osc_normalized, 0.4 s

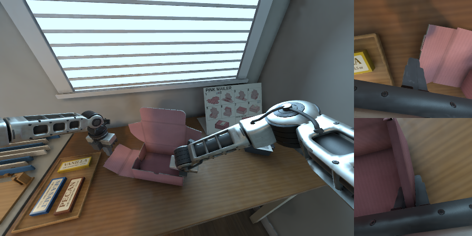R 438 -11 20, 36 -4 -93, -10 -99 0, 9. L 475 365 59, 1 1 -100, -10 -99 -1, 0. Base. Camera 126 6 548, 80 5 -59, 6 -100 0

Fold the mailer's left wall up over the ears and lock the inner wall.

[0.000, 0.000, 0.000, 0.000, 0.000, 0.000, 0.85, 0.015, 0.144, -0.149, 0.000, 0.000, 0.000, 1.00, 0.000, 0.000, 0.000]
